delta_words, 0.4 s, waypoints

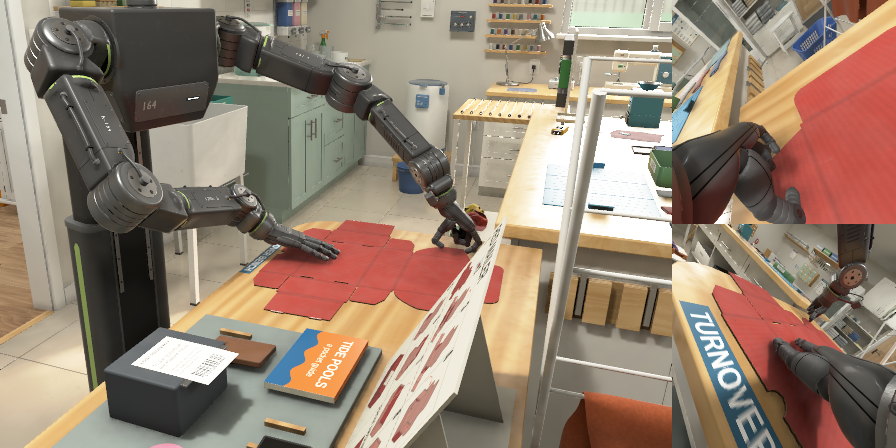R -77 562 1258, 19 98 6, 97 -19 12, 39, tips 57 75 71, 29 123 78, 5 132 82, -19 123 80, -42 104 69. L 271 531 1285, -17 98 1, -98 -17 5, 31, tips 13 -10 91, 13 -70 91, 5 -37 62, -8 -34 55, -18 -33 50. Base. Camera 535, 1 34 94, 100 -2 0

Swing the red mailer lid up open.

R down 12 near 3 tipnear 2 cw 1 tipleft 2 open 10t495490513i500499500m500500500r500498503l501500501 L left 2 up 6 tipaway 0 close 15t500500500i501507500m500500500r500500500l500500500 B500500500
